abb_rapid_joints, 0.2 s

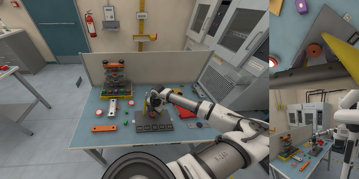R joints 70 94 -103 120 -94 76 86, 651 -82 40, 1 0 -100, -60 -80 -1, 57. Torso joints 669. Base. Camera 252 8 645, 72 7 -69, 9 -100 0
MoveAbsJ [70.3,93.9,-102.8,119.9,-93.5,76.3,86.4], vmax, fine, tool0;
g_MoveTo 56.7;
Set_torso [669.3];
Set_base [0.0,0.0,0.0];

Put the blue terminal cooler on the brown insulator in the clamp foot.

MoveAbsJ [70.7,95.8,-100.1,120.6,-90.6,77.8,86.2], vmax, fine, tool0;
g_MoveTo 96.7;
Set_base [-0.1,-0.1,0.0];
